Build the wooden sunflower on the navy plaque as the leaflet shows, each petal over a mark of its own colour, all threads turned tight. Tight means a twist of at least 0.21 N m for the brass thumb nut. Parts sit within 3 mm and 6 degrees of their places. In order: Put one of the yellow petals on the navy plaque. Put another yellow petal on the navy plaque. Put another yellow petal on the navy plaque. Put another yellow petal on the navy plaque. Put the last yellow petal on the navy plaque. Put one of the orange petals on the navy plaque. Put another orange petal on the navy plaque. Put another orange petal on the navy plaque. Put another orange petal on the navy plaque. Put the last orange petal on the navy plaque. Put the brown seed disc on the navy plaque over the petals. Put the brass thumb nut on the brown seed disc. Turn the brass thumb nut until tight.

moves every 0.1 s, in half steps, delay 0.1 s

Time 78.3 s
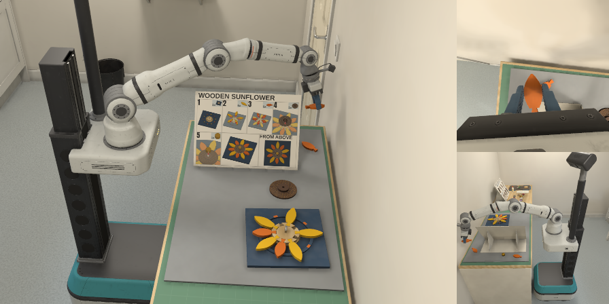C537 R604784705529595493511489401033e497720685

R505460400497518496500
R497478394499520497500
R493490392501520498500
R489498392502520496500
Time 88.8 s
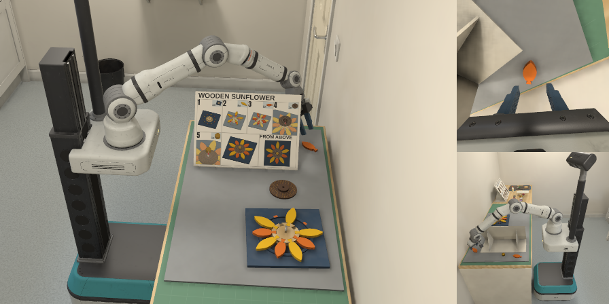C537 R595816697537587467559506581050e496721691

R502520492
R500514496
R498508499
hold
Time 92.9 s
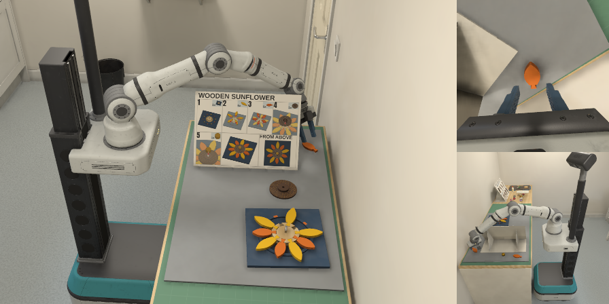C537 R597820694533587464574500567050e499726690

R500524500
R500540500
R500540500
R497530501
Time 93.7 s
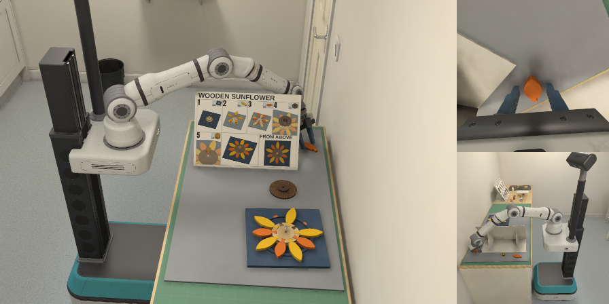C537 R597828694533588465573500568050e500731690

hold
R500500500
hold
hold
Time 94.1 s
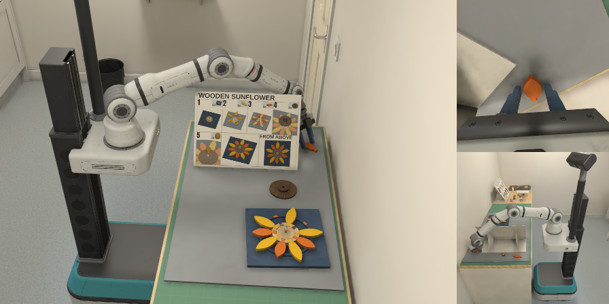C537 R597828694533588464574500568035e500732691

hold
hold
R500500500500500500492
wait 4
R500484500
R500468500
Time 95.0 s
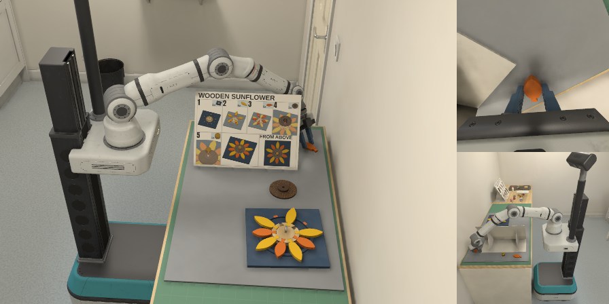C537 R597828694533588464574500568034e500731691

R502458505498500499500
R505456512497502496500
R511438523494504495500
R518416531491508491500
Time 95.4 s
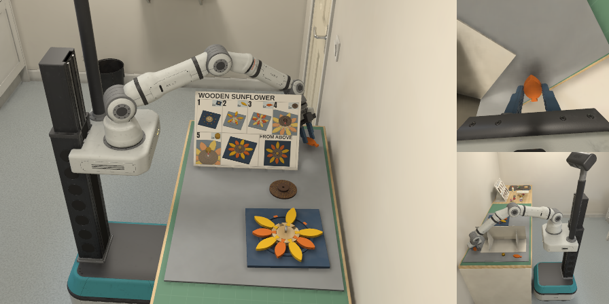C537 R597820696534587463574500567034e498727692

R521400535487508489500
R520398532487508489500
R519398525489508490500
R518396518491510491500
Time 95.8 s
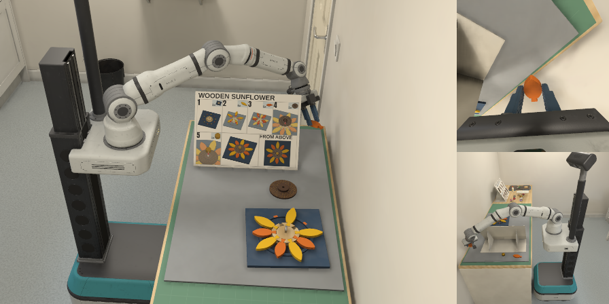C537 R601799703537581454578499563034e496726697

R514396503494510495500
R509400482496508498500
R502412452500508504500
R492430427506508510500
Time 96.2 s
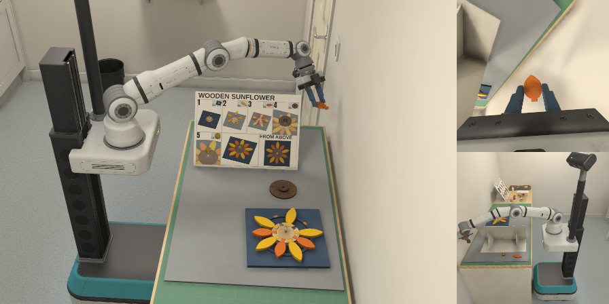C537 R604777702537578449582499558034e496726696

R486452411511506514500
R479468403513504515500
R476484399513504515500
R474494398513504515500
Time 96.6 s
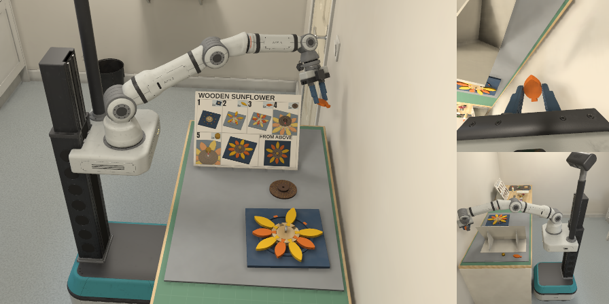C537 R601768683527585454584503554034e495715684

R472502399513504515500
R470508398511504514500
R469514400510504512500
R468520402509504509500
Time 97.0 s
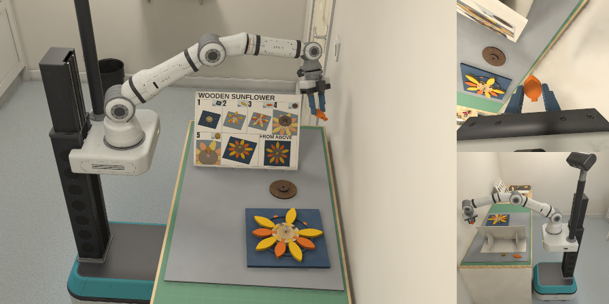C537 R595769661516591461585508552034e494708671

R465526405506504505500
R463532408503506504500
R459542411498506499500
R459552415496508494500
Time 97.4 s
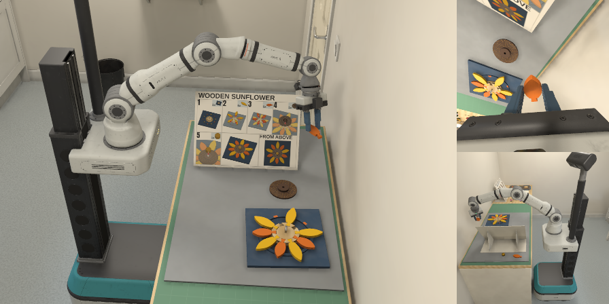C537 R588776641511593464586509550034e490702661

R456558422495510488500
R455562429491510487500
R453564432492512485500
R452566434494514486500
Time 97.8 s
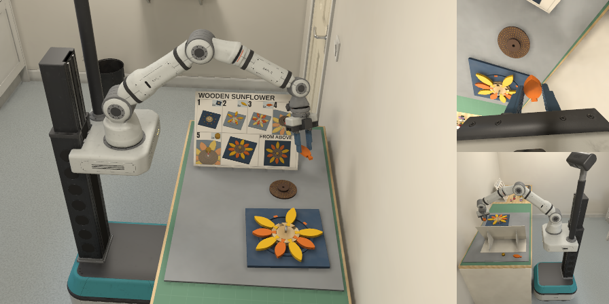C537 R580787626515590459590505544034e486697656

R450562429496516489500
R451560427499516493500
R453556423502514496500
R454550417503512499500
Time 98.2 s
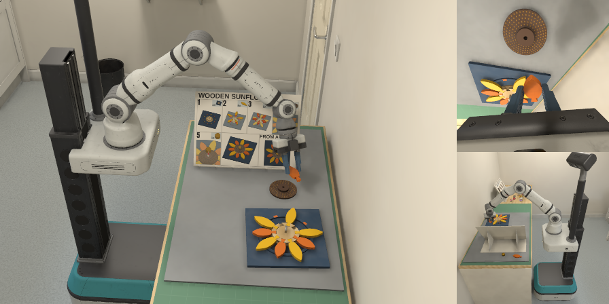C537 R569802609518587455594497533034e484697647

R456544413501506503500
R457542412
R463540417498498504500
R469538427498494504500
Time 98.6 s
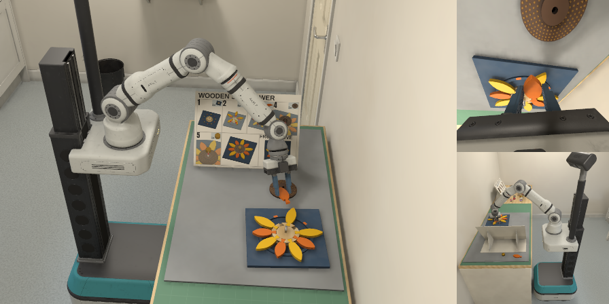C537 R560812591515588455596499529034e484700637

R478532449
R487526471497496501500
R495514491
R499508497
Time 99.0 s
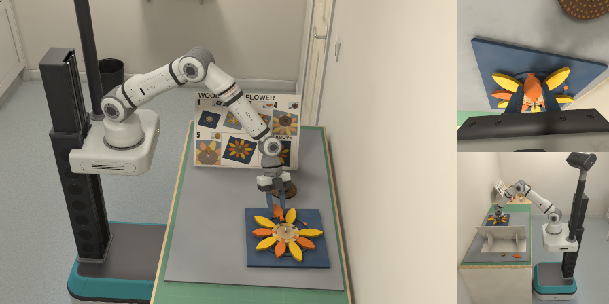C537 R556818581515588455595500533034e485703632

R500506500
R500506500
hold
hold
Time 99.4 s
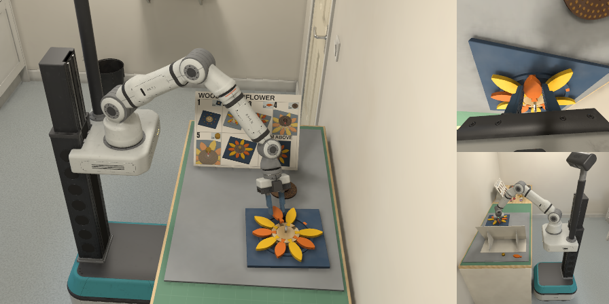C537 R556820581515588454594501533034e485704632

hold
R499504497
R500510496498502499500
R500514496
R500514500
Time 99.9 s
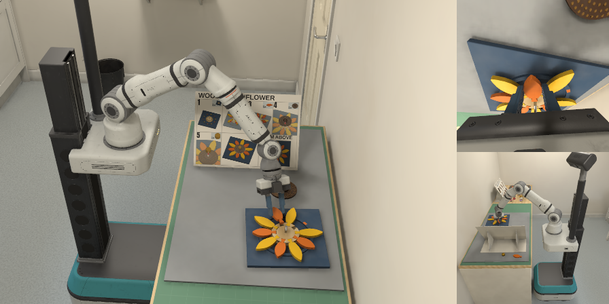C537 R556821580515587454595500532034e486705632

R500514500
R499516502
hold
hold
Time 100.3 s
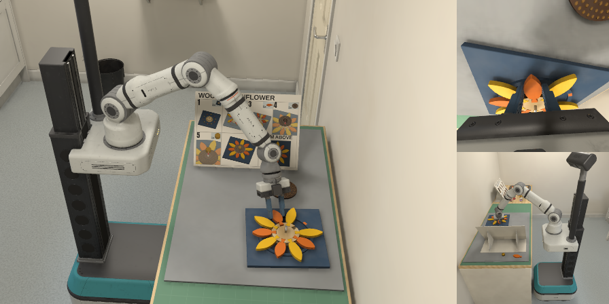C537 R557824581515587454595500532033e487707631

hold
R498500499500500500510
R498500499500500500506
hold
hold
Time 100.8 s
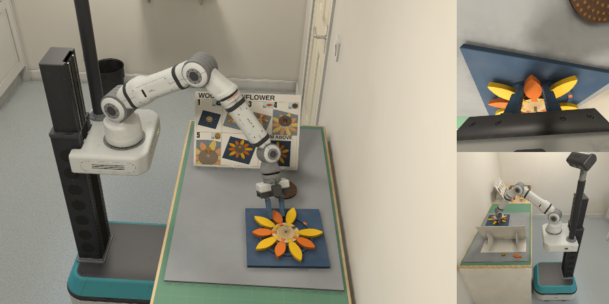C537 R556824581516587454595500532043e487707631

R500498500
R500486500
R501470503501502498500
R492456521504510496500
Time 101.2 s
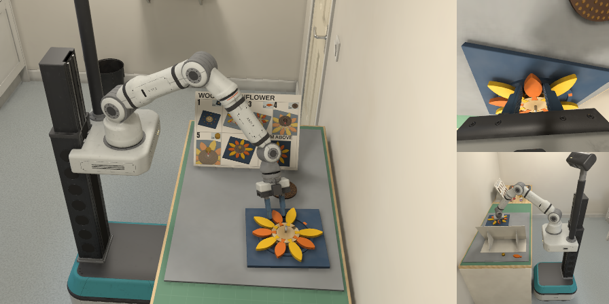C537 R556821581516587454595500532040e486705632

R481448542506520492510
R474436563511530487500
R470426574514538485500
R469416576514540485500
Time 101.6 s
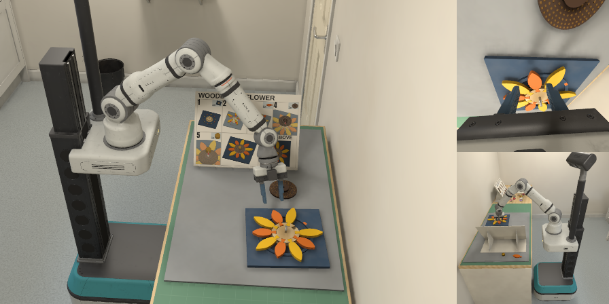C537 R552811590515589456598491516050e481697636

R470412574514538485500
R471410573515536487500
R472410571514536489500
R471410573514538489500
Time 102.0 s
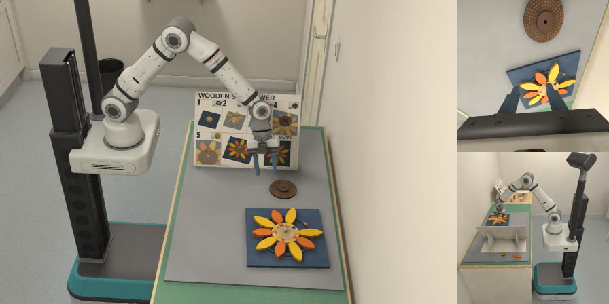C537 R545790608513592462597480484050e466680648

R470412574514538489500
R468416578514540489500
R467420580514542489500
R465424585514546489500
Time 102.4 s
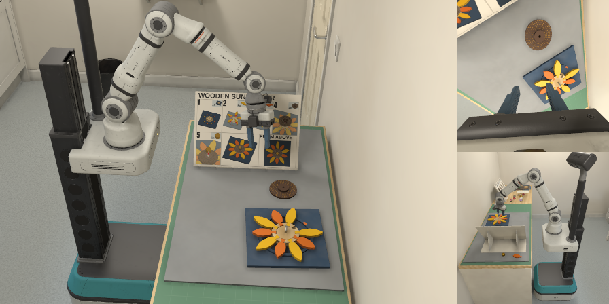C537 R539774622511594468587475458050e455673653

R463428589516548490500
R462436595516550490500
R460444599516552490500
R459454602518556491500
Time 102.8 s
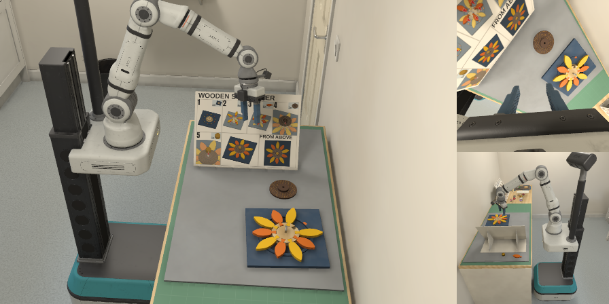C537 R530758644509596475561475425050e439665661

R457464606517558493500
R455478609517560493500
R453488613516560495500
R453496613518562495500
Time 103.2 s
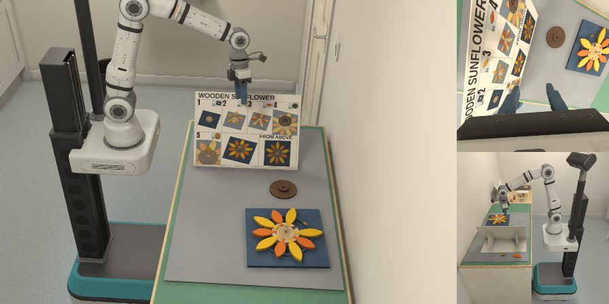C537 R520753666506598483522482404050e430663665

R456498612517562497500
R455500614516562499500
R453500613516562499500
R455500609515562501500
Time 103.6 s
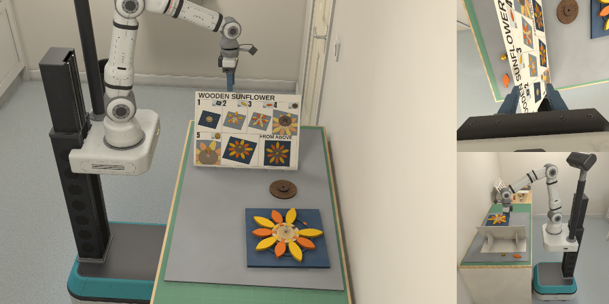C537 R510753690503600492478493403050e425662668

R459500602514556503500
R469502581510542503500
R479500552506528501500
R490500524504516502500
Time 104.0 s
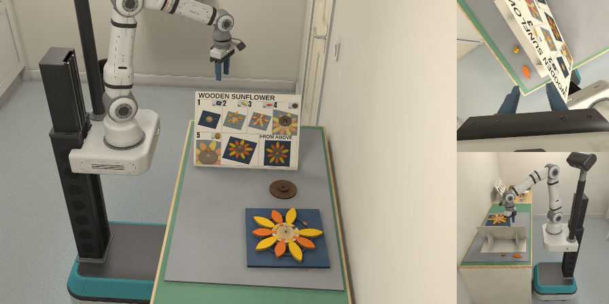C537 R503753706501600498448499414050e424662670

hold
R502500501502500501500
hold
hold
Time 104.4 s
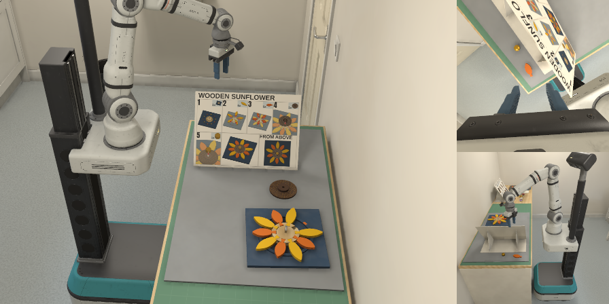C537 R502753707500600499446500416050e424662670

R500514509498500499500
R502532519494500499500
R501556530487498498500
R500576536483496498500
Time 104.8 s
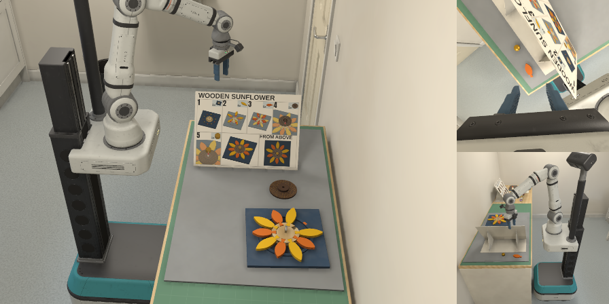C537 R503759710501600495446496416050e428663673

R498588535484494501500
R498594532485492504500
R496594527487490503500
R494596526491488505500
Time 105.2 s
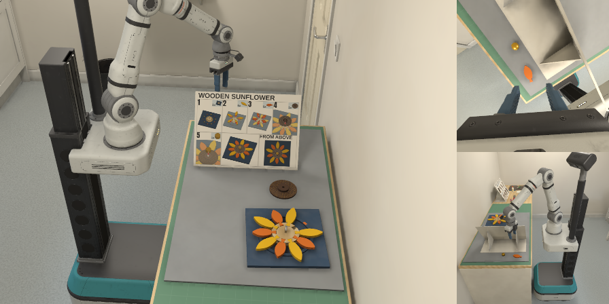C537 R502776717500599484451486414050e437667681

R494596517496486504500
R494598508500484504500
R492598498506482505500
R492596489511482505500
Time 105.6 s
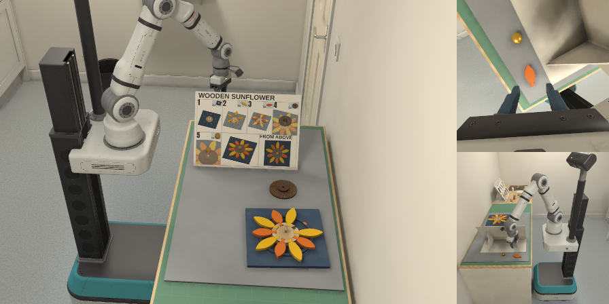C537 R501800720498598482463483409050e451675693

R494590486512484504500
R495582488510486503500
R496560494506492501500
R499538497
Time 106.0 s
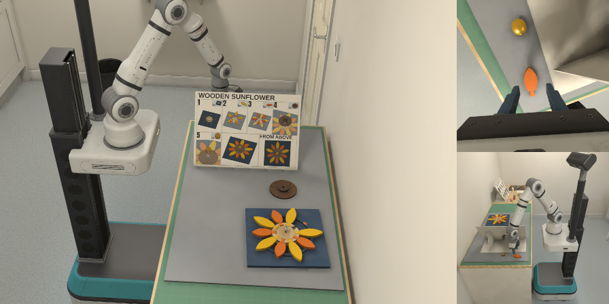C537 R500816718497599488472488405050e458680695

R499522497
R500514500
R500508500
hold
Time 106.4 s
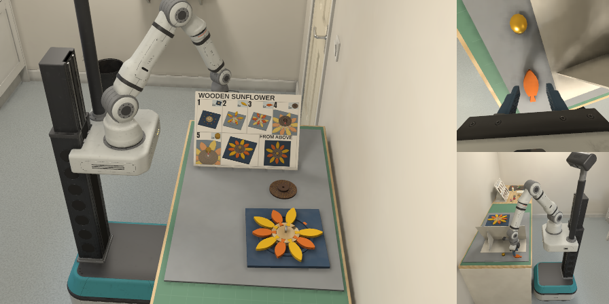C537 R500821717497599489472489405050e461683697

hold
hold
R500510500502498501500
R500520500
R502526501
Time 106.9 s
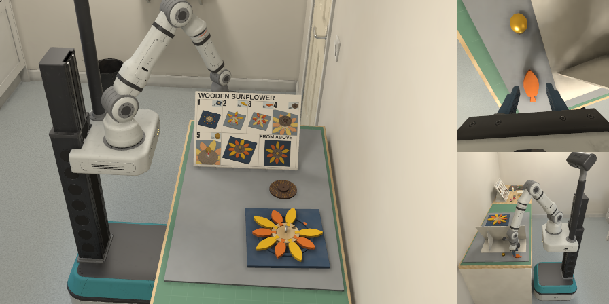C537 R500822717497599490473489404050e463684698

R502526501
R500528500
R500528500
R500518500
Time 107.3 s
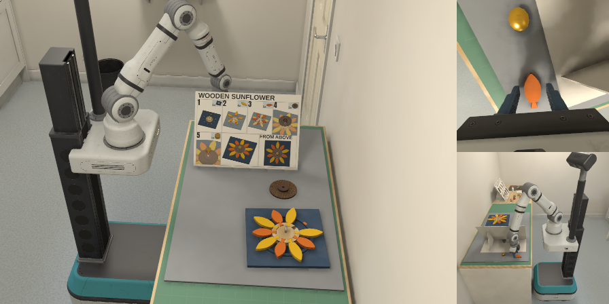C537 R500828717497599490473489404050e467688700

hold
R500502500500500500477
hold
hold
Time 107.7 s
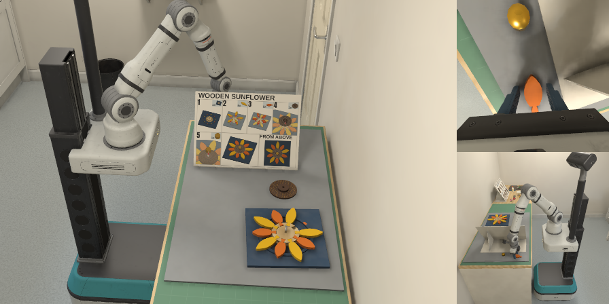C537 R500830718497599490473489404049e467689700

hold
hold
hold
hold
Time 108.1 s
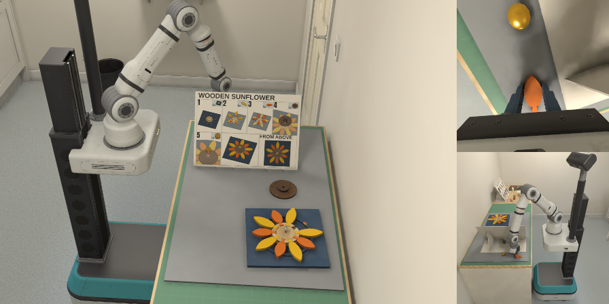C537 R500830718497599490473489404034e467689700

R500500500500500500492
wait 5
R500484500
R500468500
R502458501498498499500
R505454503
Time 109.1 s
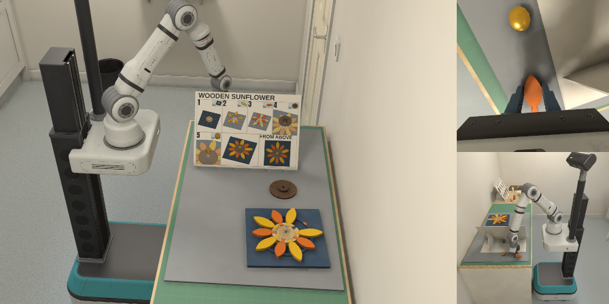C537 R500827718497599490473489404034e465687699

R516434508496496500500
R523410511494494499500
R526396511494494499500
R525396508494494499500
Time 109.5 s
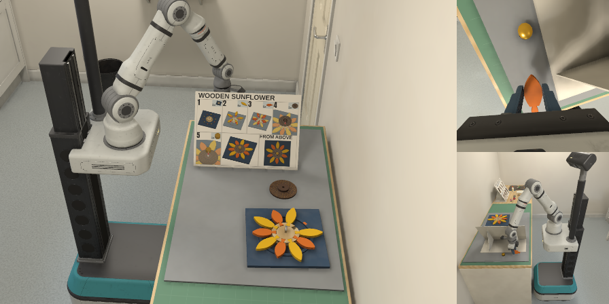C537 R504810719498599486476486404034e456678694

R526396502494494499500
R526396497495494502500
R525394490496496503500
R525396481496496504500
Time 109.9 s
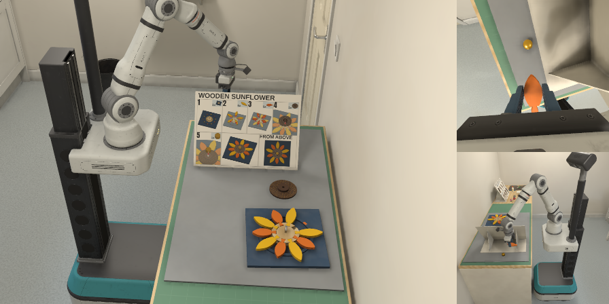C537 R509787719499598483480483403034e448672688

R525400472497496505500
R526404461499496506500
R526410448502494505500
R529420436503494504500
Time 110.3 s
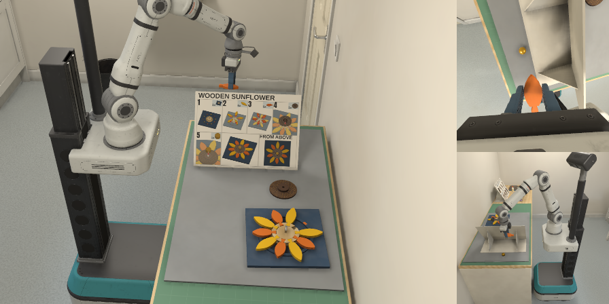C537 R514769714496598482483481403034e444670683

R533438425505494503500
R536458413506494501500
R540482406507492499500
R541502402508490497500
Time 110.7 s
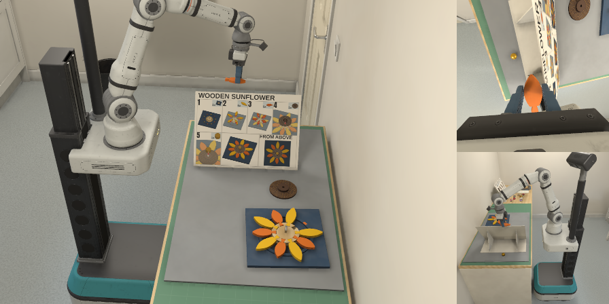C537 R522754696495599486489486402034e442667673

R543518403508486497500
R542528405508484497500
R541536409508484497500
R541540409505482498500
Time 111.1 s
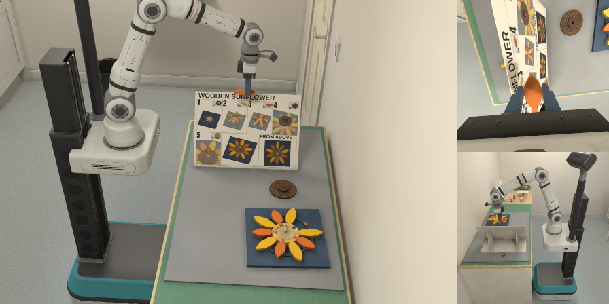C537 R531758676497600493499493400034e447668667

R542544411505480498500
R543546412505478498500
R542548411504478497500
R541550413504478497500
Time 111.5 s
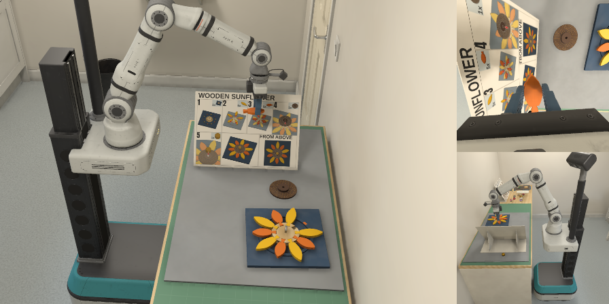C537 R539767659498600497512497401034e454672662

R542550416503478499500
R542550416501478498500
R542552414501478498500
R541552413501478498500
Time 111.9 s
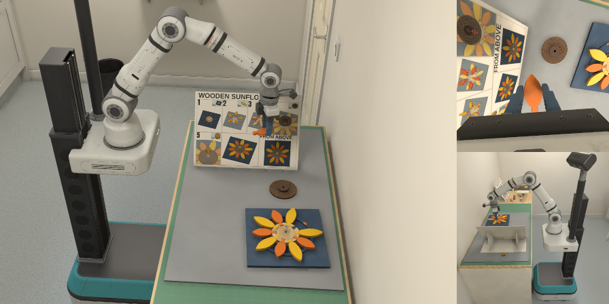C537 R549779639499600499530499405034e468681651

R541552413499480497500
R542552416499482497500
R540550415499484497500
R541550413496484498500
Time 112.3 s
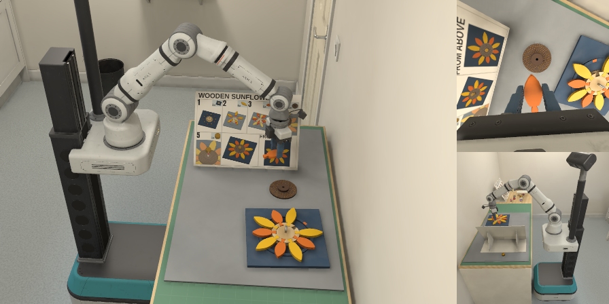C537 R557788623500600499542499409034e476689644

R541550413496486498500
R541550413496488498500
R542550411495488497500
R542550411495490497500
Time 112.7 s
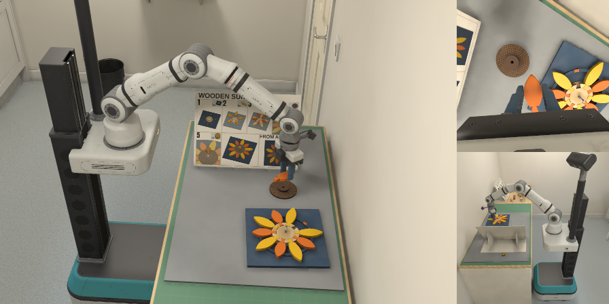C537 R567801602501600498553498415034e487707632

R541550413495490497500
R541552413493492496500
R538550418493494496500
R533546429495496497500
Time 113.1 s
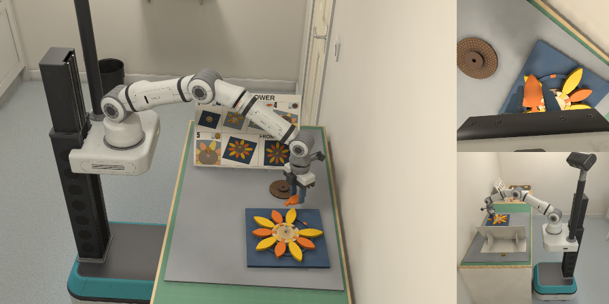C537 R574810586502600495558494419034e493722624

R523536449496496498500
R514528471496498498500
R507516490
R501508498
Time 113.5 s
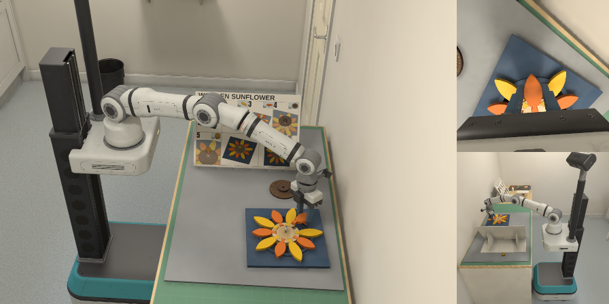C537 R580818574504600492560491420034e496739619

R500504500
R500504500
hold
hold
